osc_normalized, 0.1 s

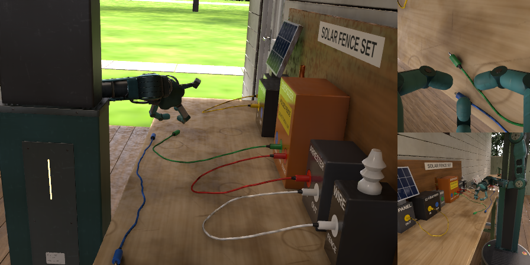R 224 -260 93, 61 -18 -77, -74 21 -64, 30, tips 0 -24 136, 20 11 136, -20 11 136. Base. Camera -1057 -337 469, 95 0 -32, 2 -100 5

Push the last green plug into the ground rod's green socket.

[0.051, 0.020, -0.053, 0.002, 0.012, 0.036, 0.59, 0.000, 0.000, 0.000, 0.000, 0.000, 0.000, 0.000, 0.000, 0.000, 0.000, 0.000, 0.000]
